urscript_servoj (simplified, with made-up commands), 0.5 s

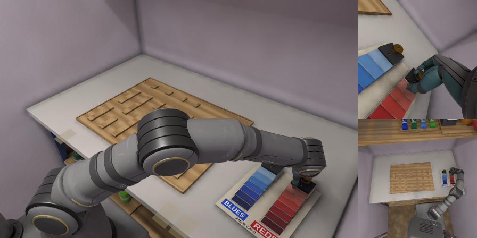R joints 54 47 21 75 18 33 -57, 541 -309 58, 0 0 -100, 100 1 0, 19, tips 13 15 104, 14 58 105, 6 37 62. Torso joints 514. Base. Camera -15 -384 651, 58 53 -62, 65 -76 -4
servoj([0.9417, 0.8279, 0.3591, 1.3019, 0.3122, 0.5830, -0.9908])
rq_move(194)
set_thumb([0.013, 0.015, 0.104])
set_index([0.014, 0.058, 0.105])
set_middle([0.006, 0.037, 0.062])
set_torso([0.514])
set_base([0.000, 0.000, 0.0000])

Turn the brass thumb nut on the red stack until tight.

servoj([0.9431, 0.9139, 0.3400, 1.1460, 0.2968, 0.6619, -0.9989])
rq_move(178)
set_index([0.012, 0.068, 0.105])
set_middle([0.006, 0.037, 0.061])
set_base([0.000, 0.000, -0.0002])
